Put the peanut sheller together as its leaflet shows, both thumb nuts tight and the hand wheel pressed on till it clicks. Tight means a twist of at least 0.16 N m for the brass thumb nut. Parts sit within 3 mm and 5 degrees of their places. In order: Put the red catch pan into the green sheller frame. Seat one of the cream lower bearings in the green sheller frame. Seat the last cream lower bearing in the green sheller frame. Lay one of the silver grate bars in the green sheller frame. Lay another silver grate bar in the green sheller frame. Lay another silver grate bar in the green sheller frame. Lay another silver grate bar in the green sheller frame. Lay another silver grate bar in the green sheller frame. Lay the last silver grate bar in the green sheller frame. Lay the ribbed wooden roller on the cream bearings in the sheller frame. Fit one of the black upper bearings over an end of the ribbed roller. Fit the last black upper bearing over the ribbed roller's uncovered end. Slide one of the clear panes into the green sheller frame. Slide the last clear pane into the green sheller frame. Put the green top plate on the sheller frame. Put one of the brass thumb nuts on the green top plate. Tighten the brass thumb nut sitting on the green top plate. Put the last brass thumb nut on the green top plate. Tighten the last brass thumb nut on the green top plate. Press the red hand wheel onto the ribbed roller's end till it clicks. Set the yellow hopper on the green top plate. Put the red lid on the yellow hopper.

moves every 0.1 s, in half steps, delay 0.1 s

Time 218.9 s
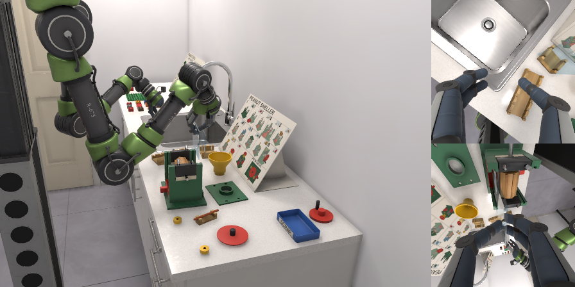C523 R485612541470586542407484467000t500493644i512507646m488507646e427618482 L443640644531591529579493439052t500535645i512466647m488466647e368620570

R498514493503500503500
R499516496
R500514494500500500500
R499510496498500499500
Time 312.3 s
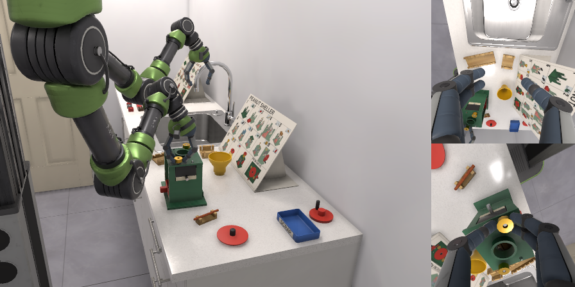C523 R472633525492600500400492504023t500481645i512521646m488520646e441611449 L483595640500600500596500527062t500540646i512461647m488461647e431589573

R494488500501466490500t500495501i500505500
R483492514500466492500t500496501m500503500
R473496525500480500500i500501500
R477500507
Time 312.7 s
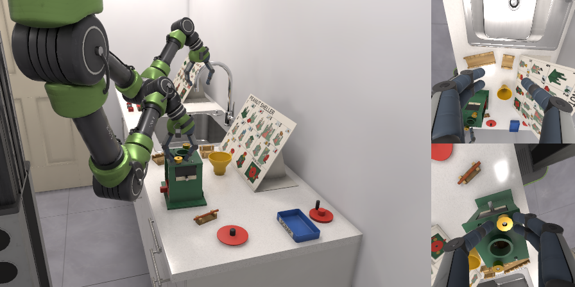C523 R470632527495600499401495489034t500475645i512526646m488525646e440611448 L483595640500600500596500527062t500540646i512461647m488461647e431589573

R490500478
R493500454
R488500444
R467500450500500500500
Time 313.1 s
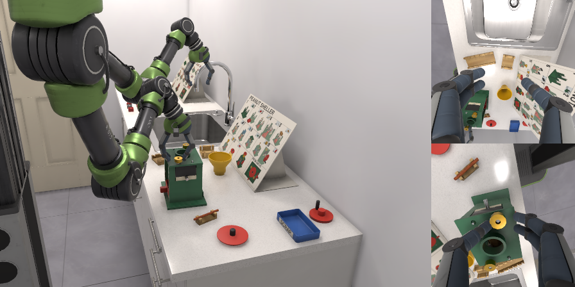C523 R469632525494600499401494488037t500471646i512525646m488525646e439613445 L483595640500600500596500528062t500540646i512461647m488461647e431589573

R449500468t500504499
R437498499t500505499
R438498531t500506498
R467498565t500506499
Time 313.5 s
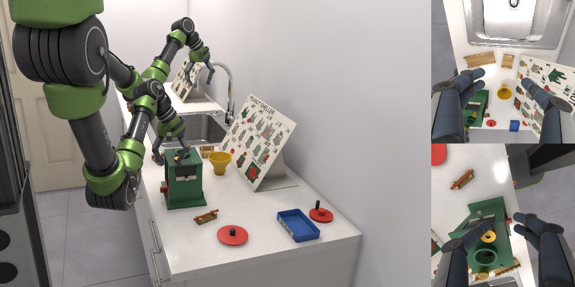C523 R461632520494600499401494488036t500472646i512525646m488525646e437614442 L483594639500600500596500527062t500540646i512461647m488461647e431589573

R505498579
R544500553t500499500
R565498512
R557498472t500498500
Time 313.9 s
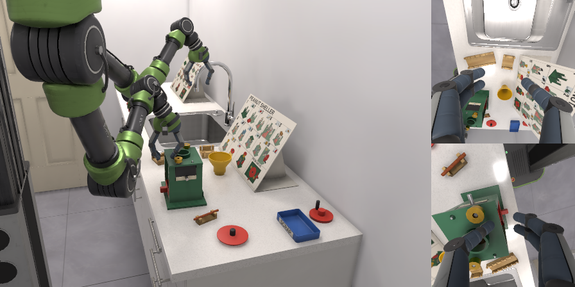C523 R461632530494600499401494488032t500476645i512525646m488525646e437610450 L483595641500600500596500528062t500540646i512461647m488461647e431589574

R535498448t500498501
R508498440
R488500444
R465500456
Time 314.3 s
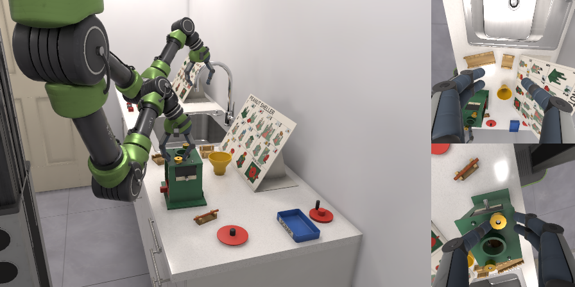C523 R469632524494600500401494487037t500471646i512525646m488525646e439613444 L483595640500600500596500527062t500540646i512461647m488461647e431589573

R448500471t500504499
R439500500t500505499
R438500531t500507498
R465498565t500507498
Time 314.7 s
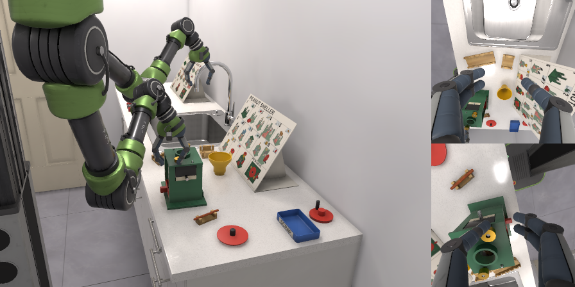C523 R462632520494600499401494488037t500471646i512525646m488525646e437614442 L483595640500600500596500527062t500540646i512461647m488461647e431589573

R502498580t500504499
R544500555t500500501
R567500514t500498501
R557498472t500497501
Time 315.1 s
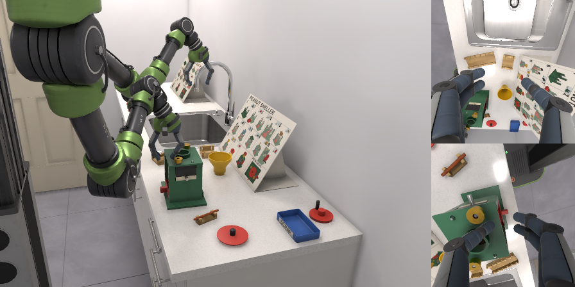C523 R462632531494600498401494488032t500477645i512525646m488525646e439610450 L483595641500600500596500528062t500540646i512461647m488461647e431589573

R535498448
R508498440
R488498444
R465500456
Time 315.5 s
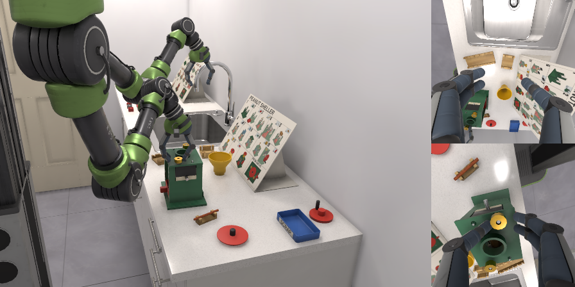C523 R469632524494600500401494487037t500471646i512525646m488525646e439613444 L483595640500600500596500527062t500540646i512461647m488461647e431589573

R448500471t500503499
R437500501t500505499
R438500531
R465498565t500506499
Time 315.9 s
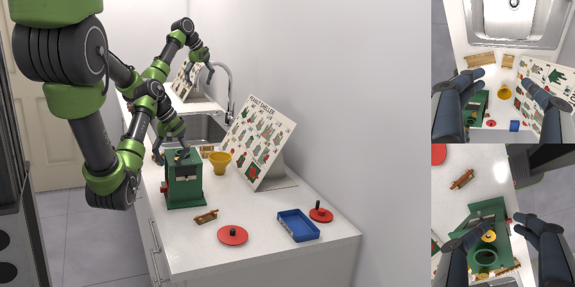C523 R462632520494600499401494488037t500472646i512525646m488525646e437614442 L483595640500600500596500527062t500540646i512461647m488461647e431589573

R502498580
R544500555
R567500514t500498500
R559498472
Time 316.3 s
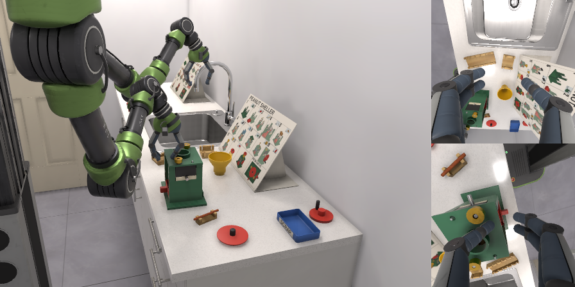C523 R462633531494600498401494488032t500477645i512525646m488525646e439610450 L483595641500600500596500528062t500540646i512461647m488461647e431589573

R536498451
R514498456t500499500
hold
R497498491t500501500
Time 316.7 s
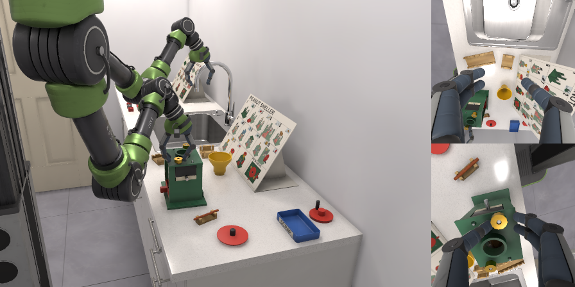C523 R469632525494600500401494487036t500473645i512525646m488525646e440612446 L483595640500600500596500527062t500540646i512461647m488461647e431589573

hold
Rt500502500
Rt500503500
R493500487
